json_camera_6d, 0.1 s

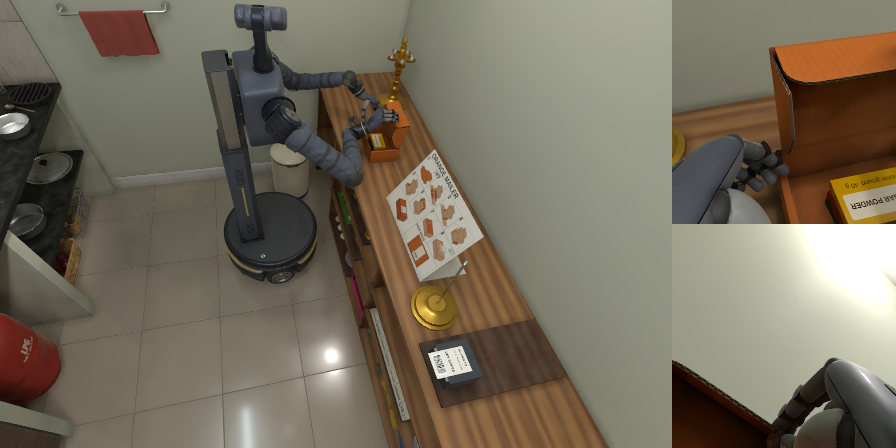R 268 -482 1623, 96 -1 28, 21 -60 -77, 0, tips 15 40 124, 17 52 124, 6 53 125, -13 52 122, -27 56 109. L 180 -519 1776, 7 93 37, -96 16 -22, 70, tips 15 -5 124, 21 -90 126, 4 -90 125, -13 -90 122, -27 -91 108. Base. Camera 1186, 7 -59 -80
{"right": {"position": [0.268, -0.482, 1.623], "rotation": [-0.177, -0.798, 0.576, 0.215, -0.603, -0.768], "gripper": 0.000, "thumb": [0.015, 0.040, 0.124], "index": [0.017, 0.052, 0.124], "middle": [0.006, 0.053, 0.125], "ring": [-0.013, 0.052, 0.122], "little": [-0.027, 0.056, 0.109]}, "left": {"position": [0.180, -0.519, 1.776], "rotation": [0.261, 0.344, -0.902, -0.963, 0.156, -0.219], "gripper": 0.070, "thumb": [0.015, -0.005, 0.124], "index": [0.021, -0.090, 0.126], "middle": [0.004, -0.090, 0.125], "ring": [-0.013, -0.090, 0.122], "little": [-0.027, -0.091, 0.108]}, "base": [0.000, 0.000, 0.000]}

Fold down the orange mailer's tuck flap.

{"right": {"position": [0.271, -0.476, 1.632], "rotation": [-0.179, -0.799, 0.575, 0.244, -0.602, -0.760], "gripper": 0.000, "thumb": [0.019, 0.075, 0.106], "index": [0.020, 0.036, 0.117], "middle": [0.005, 0.040, 0.119], "ring": [-0.012, 0.045, 0.119], "little": [-0.027, 0.056, 0.108]}, "left": {"position": [0.180, -0.512, 1.787], "rotation": [0.254, 0.356, -0.899, -0.965, 0.161, -0.208], "gripper": 0.069, "thumb": [0.000, -0.006, 0.123], "index": [0.021, -0.090, 0.126], "middle": [0.004, -0.089, 0.125], "ring": [-0.013, -0.089, 0.122], "little": [-0.027, -0.091, 0.109]}, "base": [0.000, 0.000, 0.000]}
